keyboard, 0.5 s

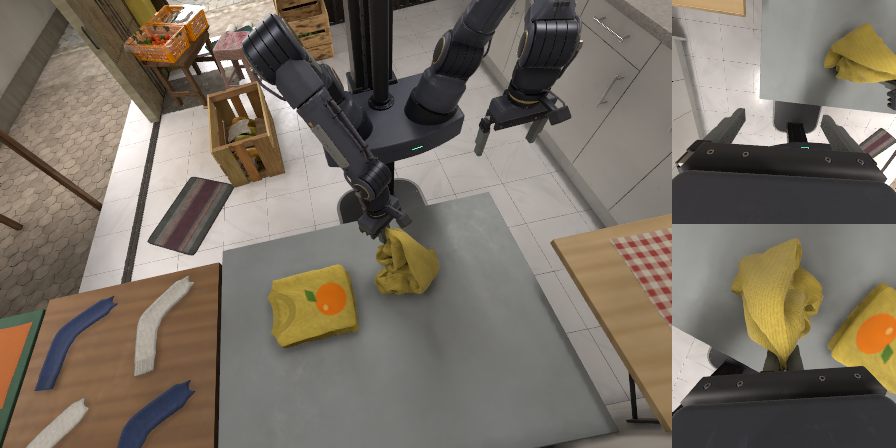R 26 770 416, 11 99 -11, -68 0 -73, 6. L 305 565 524, 0 100 0, -98 0 -20, 110. Base. Camera 911, -12 85 52, 99 14 0

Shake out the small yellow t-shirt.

R> d33 r94 s22 k7 e4 l6
